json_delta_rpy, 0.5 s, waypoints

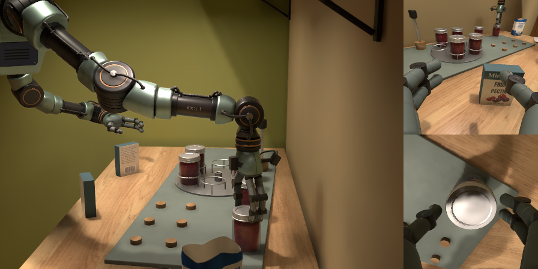R 438 -674 118, -1 0 -100, -18 -98 0, 79, tips 0 -49 145, 12 47 147, -12 47 147. L 511 176 144, 19 -97 -13, -98 -20 0, 79, tips 0 49 146, 12 -47 146, -12 -47 147. Base. Camera -283 -1656 587, 50 83 -23, 85 -52 -1

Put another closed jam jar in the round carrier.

{"right": {"position": {"x": -0.2, "y": 0.6, "z": -2.1}, "grip": 0.54, "thumb": {"thumb_x": 0.0, "thumb_y": 6.0, "thumb_z": 0.0}, "index": {"index_x": 0.0, "index_y": -5.0, "index_z": 0.0}, "middle": {"middle_x": 0.0, "middle_y": -5.0, "middle_z": 0.0}}, "left": {"position": {"x": 0.0, "y": 0.1, "z": 0.0}, "rotation": {"roll": 0.0, "pitch": 0.1, "yaw": 0.0}, "thumb": {"thumb_x": 0.0, "thumb_y": 0.2, "thumb_z": 0.0}, "index": {"index_x": 0.0, "index_y": -0.1, "index_z": -0.1}, "middle": {"middle_x": 0.0, "middle_y": -0.5, "middle_z": -0.3}}, "base": {"forward": 0.1, "left": 0.1, "turn_left": 0.0}}
